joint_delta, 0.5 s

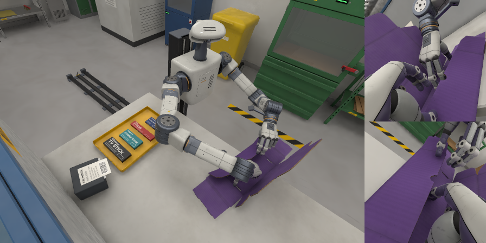R joints 102 49 -104 69 134 -72 -76, 617 -281 894, 10 1 -100, 6 100 2, 96, tips 16 -13 122, 23 106 124, 7 110 125, -10 40 66, -21 39 60. L joints 63 10 -49 90 61 -55 -2, 594 -139 948, 23 -45 -86, -40 77 -50, 42, tips 14 -20 124, 24 -77 125, 6 -78 125, -10 -40 66, -22 -39 60. Torso joints 541. Base. Camera 645 -782 1663, -44 50 -74, 69 72 8

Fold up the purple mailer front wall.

R488488494484499493490494t501504500i501501500m502489502r500499500l500500500 L492498498481508515474515t488515499i500499500m500500501r500500500l500500500 T499 B500500500
